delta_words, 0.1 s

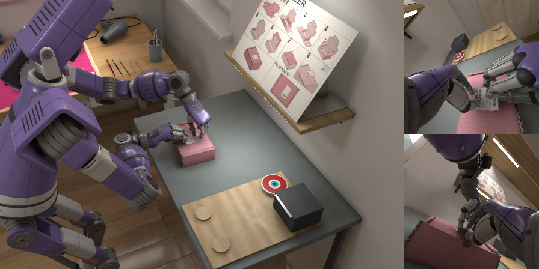R -79 1014 1126, 78 57 26, 57 -82 8, 8, tips 16 36 123, 21 59 125, 3 60 125, -12 55 121. L -19 1020 1147, 0 100 0, -75 0 66, 6, tips 17 -30 124, 16 -59 124, 7 -44 68, -10 -41 60. Base. Camera 1891, 0 66 75, 100 0 0

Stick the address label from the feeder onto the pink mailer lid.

R left 7 up 5 near 2 tipaway 0 close 8t498506498i500500500m500500500r500500500 L left 1 down 10 near 1 tipaway 0 close 5t499495499i500501500m500500499r500499499 B500500500
